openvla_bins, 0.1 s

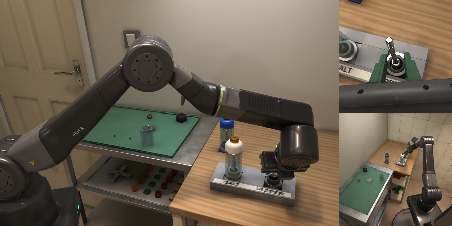R 307 166 833, 9 41 91, 100 -4 -9, 28. Base. Camera 603, -7 -90 -43

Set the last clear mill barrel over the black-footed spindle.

127 125 121 128 128 128 65 128 128 128
